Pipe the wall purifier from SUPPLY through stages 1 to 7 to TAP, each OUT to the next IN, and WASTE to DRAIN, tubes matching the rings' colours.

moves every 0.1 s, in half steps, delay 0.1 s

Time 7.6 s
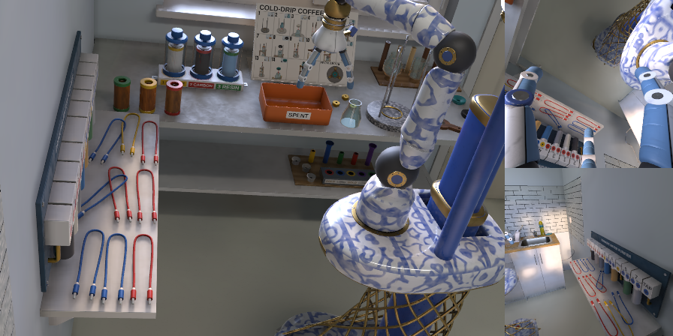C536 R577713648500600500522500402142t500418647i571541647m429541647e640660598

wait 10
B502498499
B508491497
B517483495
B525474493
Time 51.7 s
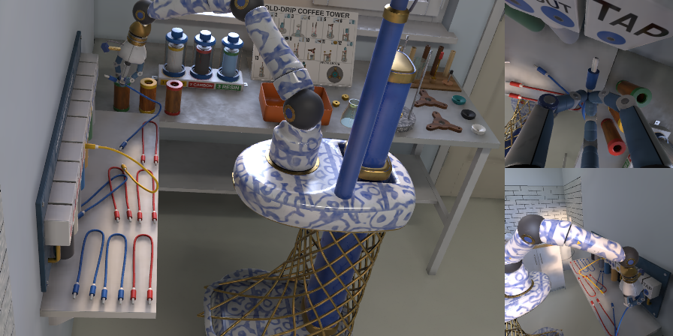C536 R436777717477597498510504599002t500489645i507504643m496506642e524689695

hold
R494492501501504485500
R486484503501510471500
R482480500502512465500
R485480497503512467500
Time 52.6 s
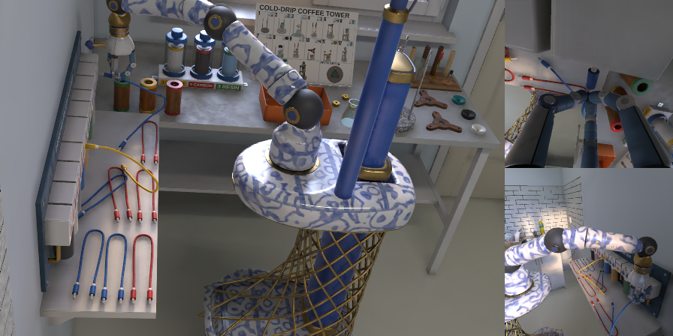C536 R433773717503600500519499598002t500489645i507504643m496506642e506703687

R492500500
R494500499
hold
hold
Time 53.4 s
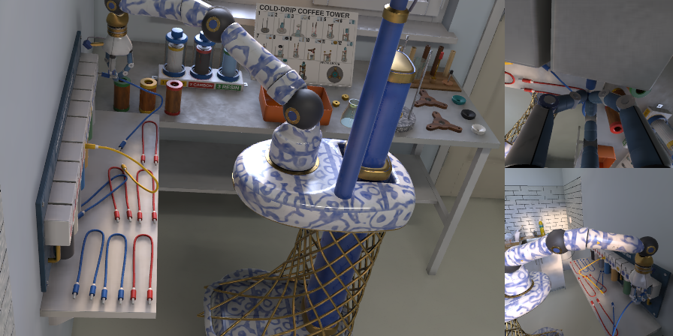C536 R431772716501600500520500598002t500489645i507504643m496506642e506704687

R503486495497506515500
R503486497499506513500
R503488497498506511500t500516491
Ri483490488
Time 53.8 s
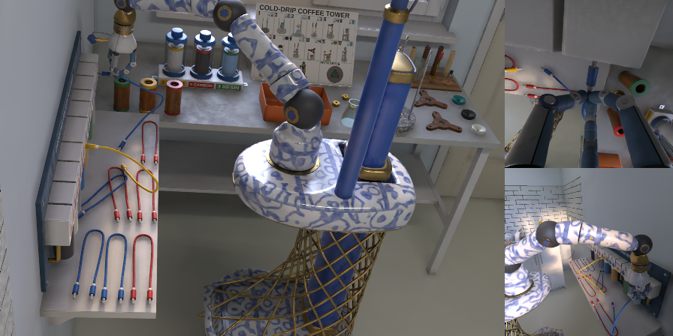C536 R432769716492600499525503597002t500489645i507505643m496506642e512695689

hold
Rm513488489
hold
hold
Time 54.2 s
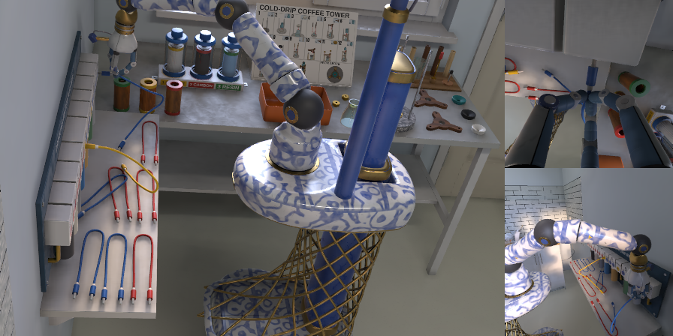C536 R432769716490599499525504597002t500489645i507505643m496506642e514694689

hold
R500500498500500502500t500515492i484490489m512489490
R498500499t500514493i486491490m511490491
R494498499501500504500t500513494i487492491m510490493
R487498499t500512494i488492492m509490493
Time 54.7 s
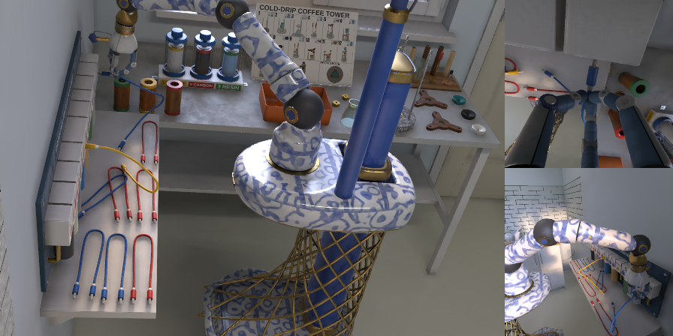C536 R431769715489599499525504597002t500489645i507505644m496506642e514693689

R487498499499500502500m509490493
R485500497
R485502497t500511494m508490493
Rm508491494
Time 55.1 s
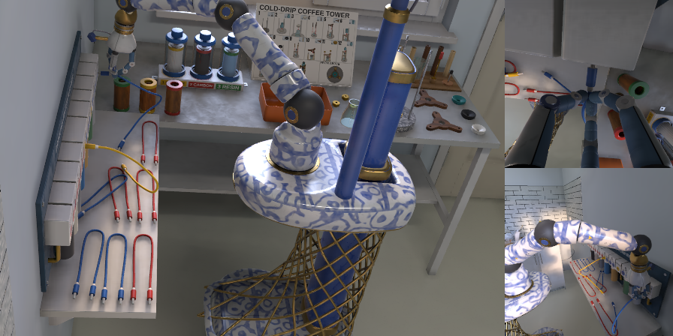C536 R430769716488599498526505597002t500490645i507505644m496507643e513695689

R493500497i489492493
hold
hold
Rt500511495
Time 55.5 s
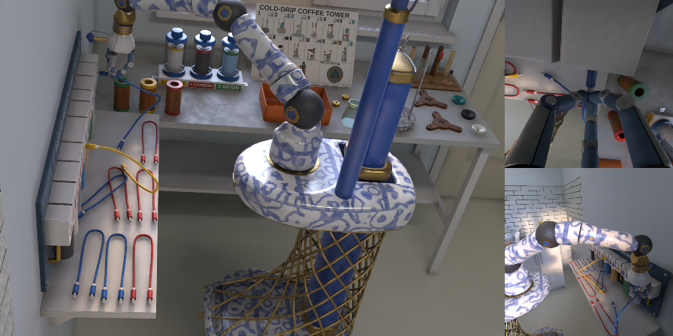C536 R429770716488599498526505597002t500490645i507505644m496507643e512695689

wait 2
R495498497m508491494
R498498499t500505497i494495496m503495497
Rt500495499i505501500m493501501
R497500497500498502500t500488501i512505502m485505503
R497500497506488509500t500487501i514506502m484505503
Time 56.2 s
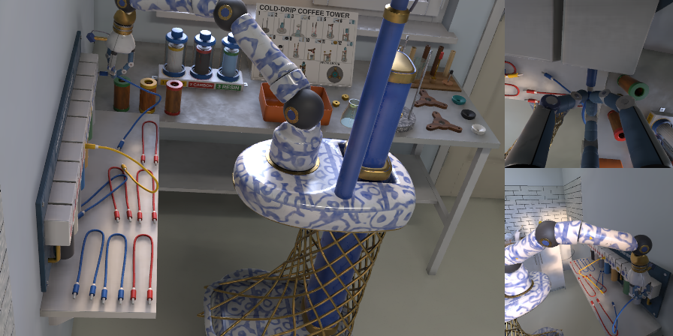C536 R429769716488599498525505597004t500489645i507506644m495507643e513695689

R501502498514476517500m485504503
R502502500520468526500t500497501i504503501m487503503e552452511
R502502500521462530500m491502502
R500500498522460532500m497500501
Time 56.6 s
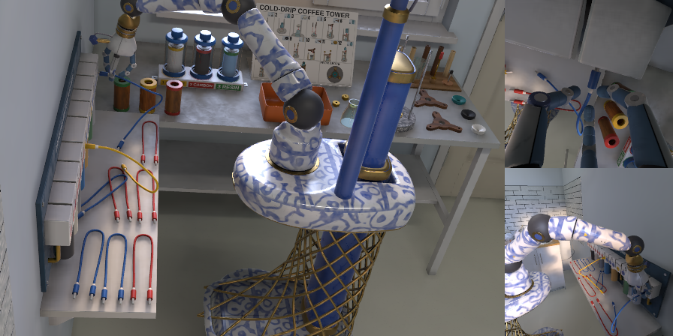C536 R429770715476597505510498599032t500476646i520511646m479512646e519688690

R500500498524460531500m503499500
R500502498524458531500m505499499
R500502500524458531500
R500502500522460532500i500499500
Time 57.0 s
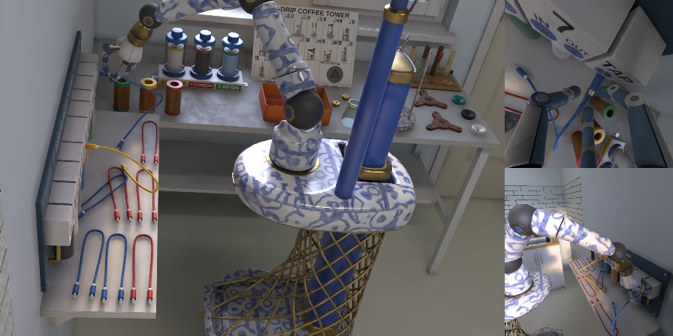C536 R428770715452587510483480596032t500477647i520512647m478512647e530681692

R500502498521460530500
R500504498521464528500
R500504500518468525500
R498502500512476518500i500498500
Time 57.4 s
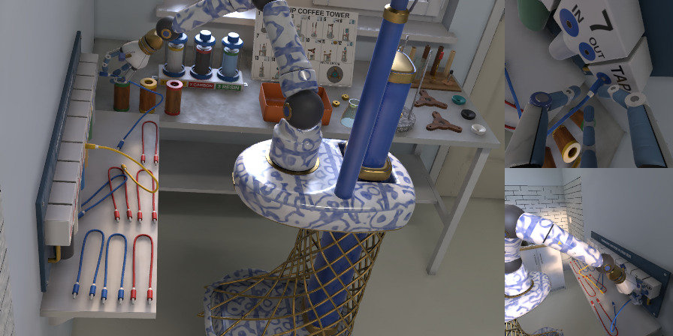C536 R427770715434575507465461585031t500477647i520513647m480512646e538681698

R499502502507486511500i500499500
hold
R500500498i500501500
hold
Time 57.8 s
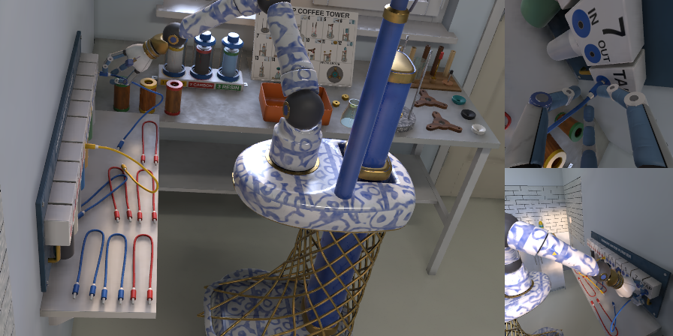C536 R427770715425566503459450576031t500477647i520511647m480512646e542685703

hold
R498500499500498500500
Rt500504499i497498500m502499500
R498500499t500506499i495497500m504498500
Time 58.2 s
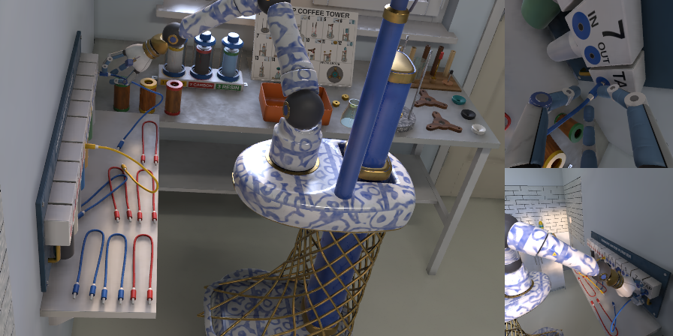C536 R427770714425566502458450576031t500477647i520512647m480512646e542685704

Rt500506500m504498500
R500500500t500505500i499500500m504497500
Rt500504500i501500499m504497500
Rt500505500m504497500
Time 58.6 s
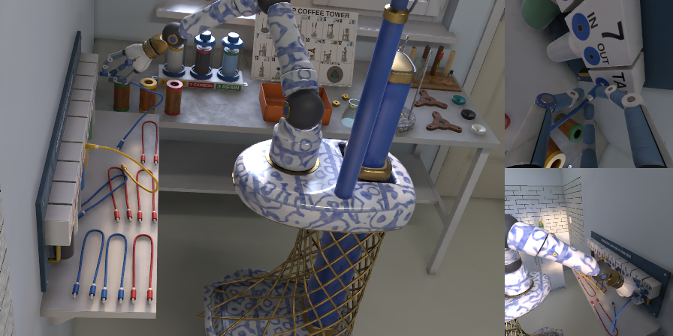C536 R426770714425566502458450576021t500484647i518511647m484509646e542685704

Rt500505500m504498500
Rt500505500m504498500
Rt500505500m504498500
Rt500501500m504497500
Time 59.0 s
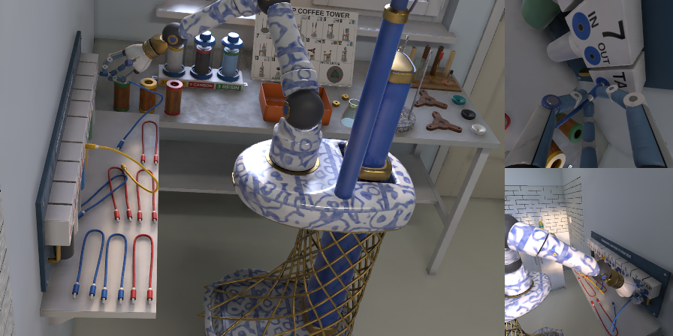C536 R426770714425566502458450576014t500490647i519511646m488507647e542685704

Rt500499500m504497500
Rt500505497i495497498m505497497
Rt500512494i488493494m512493492
Rt500511495i489494495
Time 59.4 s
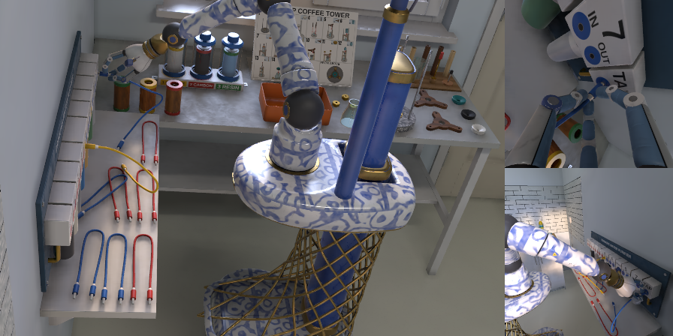C536 R426770714425566502458450576012t500490647i518510646m490505647e542685704

Rt500512494i487492493m513492491
R494502501t500513493i485491493m515491490
R488504501t500515492i483490491m517489488
R484504500t500517491i482489490m519488486
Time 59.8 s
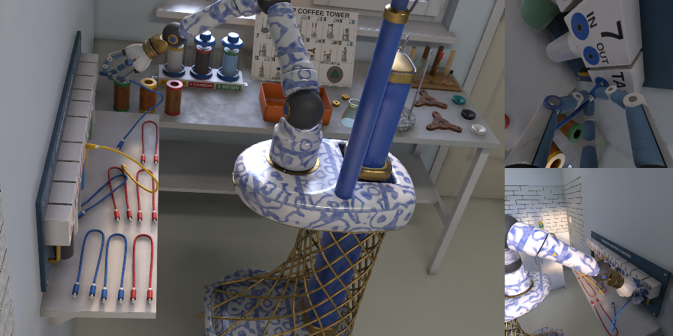C536 R426769714425566502458450576010t500492646i516510645m491506646e542686704

R478506501t500518489i480488488m522487484
R475506500t500519488i479488488m523487483
R471508500
R469508499
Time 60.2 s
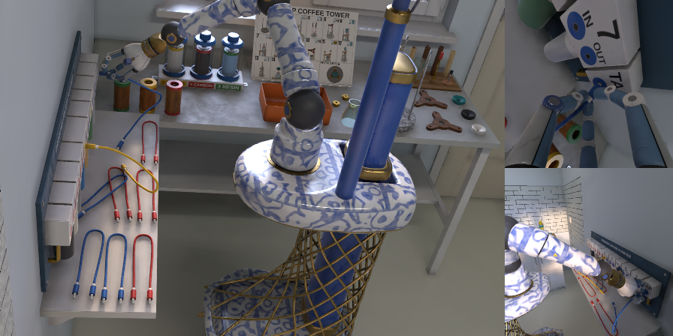C536 R425769715425566502458450576009t500491646i515508643m490504646e541687704

R469508499
R467510498
R467510498
hold
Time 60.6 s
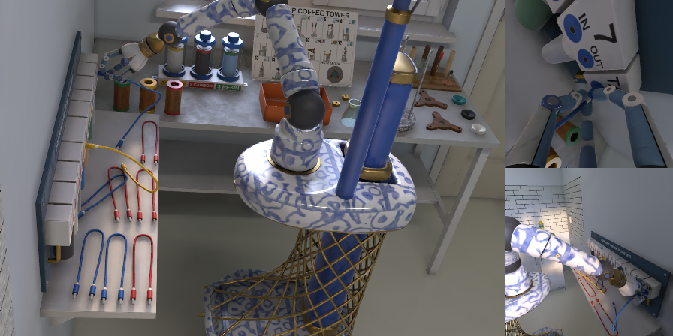C536 R423769714425566502458450575009t500490647i514507642m490502645e540687704

hold
R480510503
R488508503
R498508500
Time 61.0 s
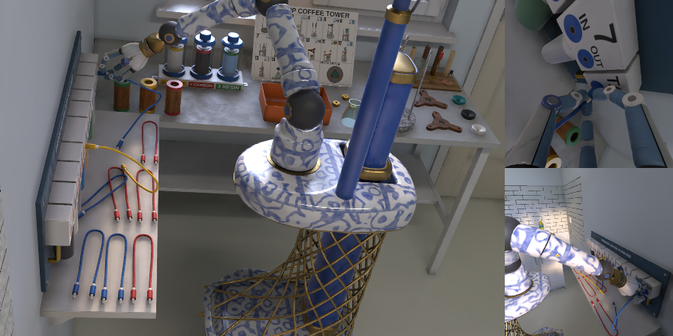C536 R424769714425566502458450575009t500490647i515507643m490502645e540687704

R506508501
R506508501
R506506501
hold
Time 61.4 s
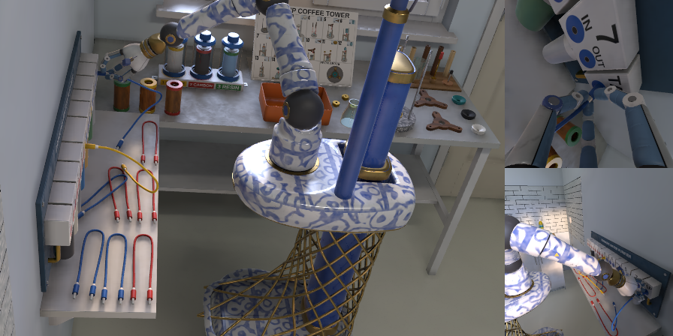C536 R424769714424565502458449575009t500491646i515509644m491504646e541686704

hold
R500500500500500500500
hold
hold
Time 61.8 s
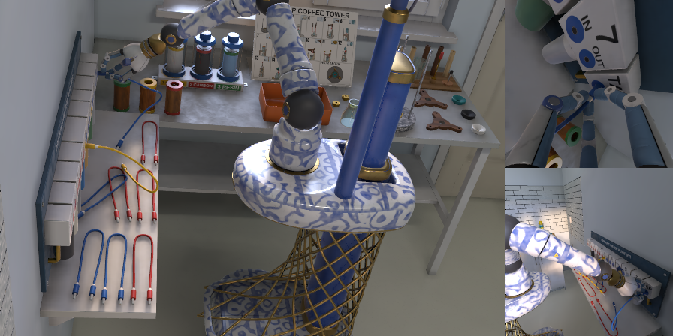C536 R424769714423564502459449575008t500492646i515509644m491505646e541686704

hold
R500500500500500500500
hold
hold
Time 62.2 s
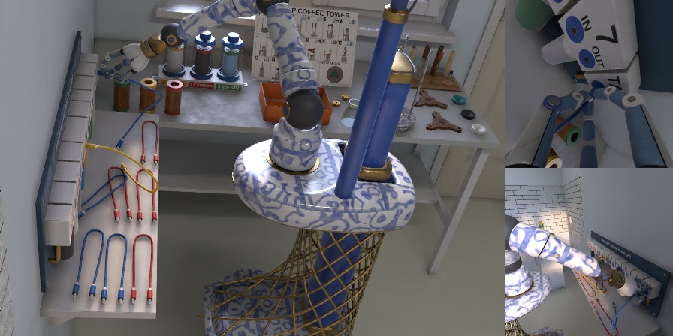C536 R424769714423564502459448575008t500491646i515509644m491505646e542686704

hold
Rt500519489
R502502501t500516490i482490490m519489486
R507504503501502494500t500505496i490494496m508496494
R507506503t500493500i499499501m496503500
Rt500490501i501501502m493504501
R504504501499500496500t500490501m492505501
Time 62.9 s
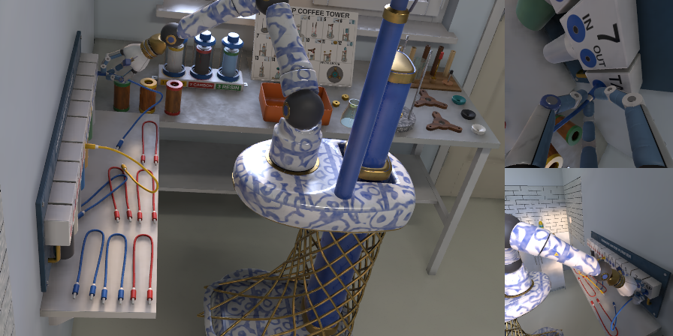C536 R425769714424565502459449576013t500488646i516509646m489506646e541686703

Rt500494501m494503501
R498504500t500498500m498501500
hold
Rt500501500
R500502500i497499500
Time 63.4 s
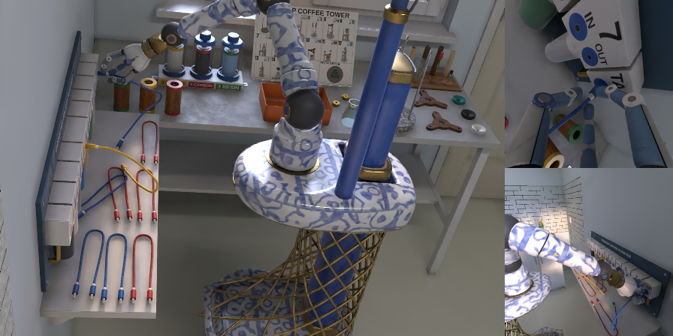C536 R425770714425566502458450576024t500480647i518510647m483510647e542686704

R502500501
R504498501
R513486501503498495500i496499499
R523468501508492490500
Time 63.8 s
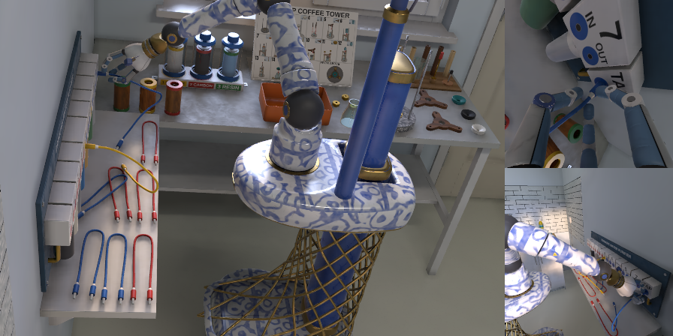C536 R426769714425566502458450575023t500481647i518510647m483510647e542686704

R539470483514486482500i499499499
R555490452522480472500i501500500
R564514423527476467500
R567534407527474465500
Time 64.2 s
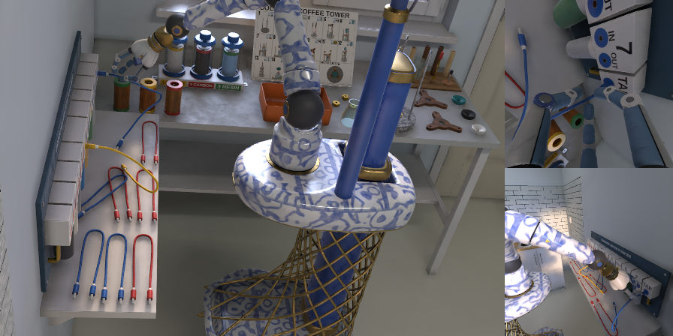C536 R436766708436577504442448563022t500481647i515509646m483510647e547679699

R564548405526474463500e473456428
R561554408526474463500
R538568434527474465500
R507588468527474465500
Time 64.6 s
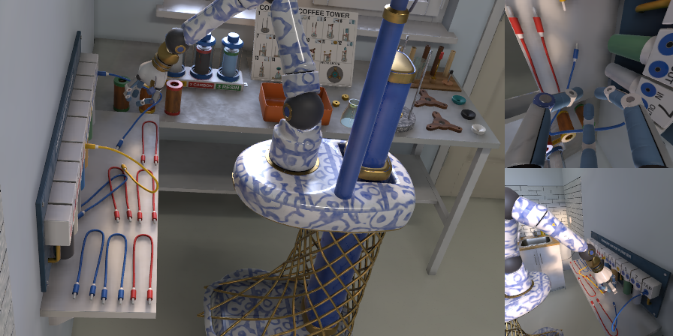C536 R450776689455589510420455540022t500481647i516509647m483510647e542668684

R483598496522478470500
R476590510515486478500e421562514
R480568511509492488500e444552515
R486548509e465536508
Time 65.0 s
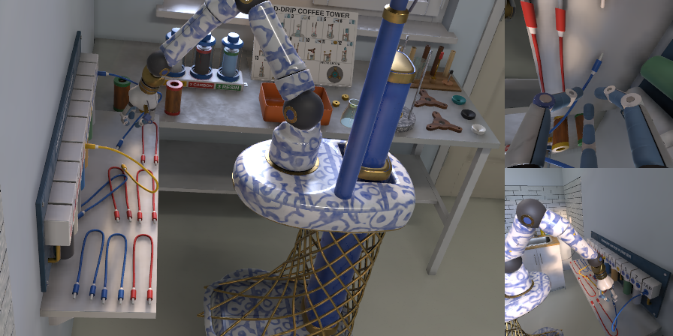C536 R447796689471594518408468522022t500481647i516509647m483510647e524677682

R491528506e480520503
R497514503e490508500
R499504502e496502499
Re500500500
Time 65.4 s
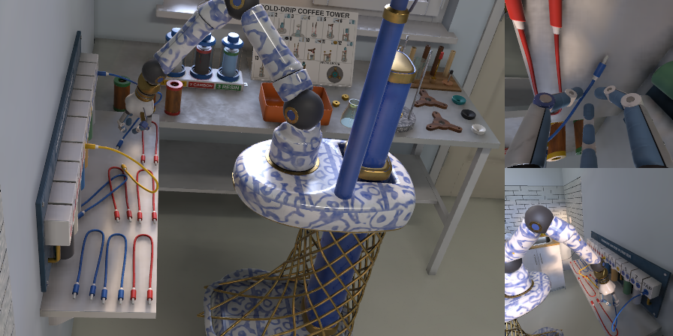C536 R446802690472594518408468521022t500481647i516509647m483510647e519683683

hold
hold
R494508501504500501500
R490516502508500500500
R486522503510498500500
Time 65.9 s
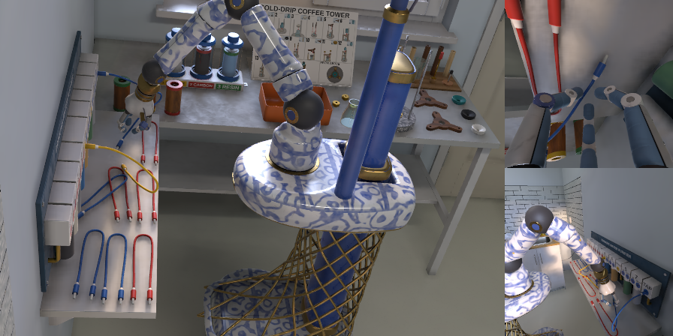C536 R445802690471594519408468521022t500481647i516509647m483510647e518683683

R487526505510498500500
R489524505508500500500
R491522504
R495518505502500500500
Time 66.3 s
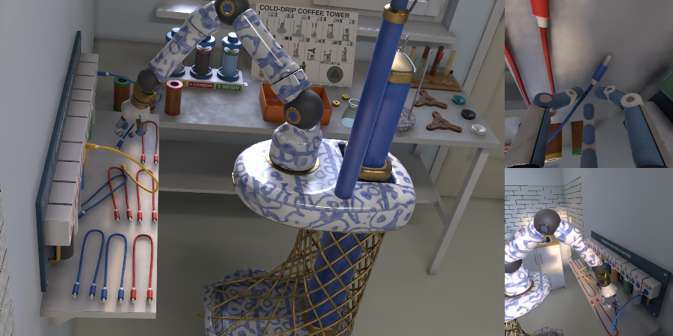C536 R443807691472593525407467518022t500481647i516509647m483510647e512686679

R495514503t500503500i498499500m502499500
R497510503t500504498i496498498m504498498
R497508503t500510496i488493494m511494495
Rt500502499i498499499m502499499
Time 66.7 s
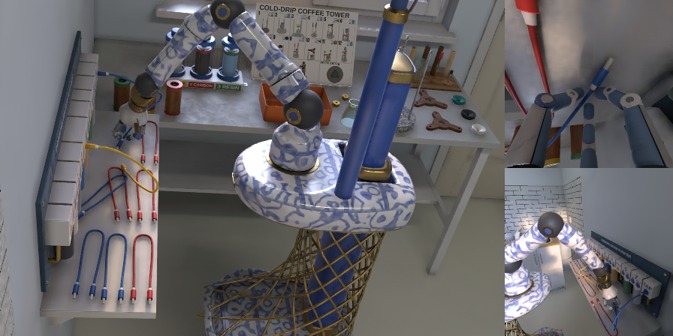C536 R442811692472592526407467518018t500483647i515509646m485509646e510689679

Rt500505498i494496497m506496497
Rt500509496i489493494m510494495
Rt500515492i481489488m517490489
Rt500515492i481489487m517490489
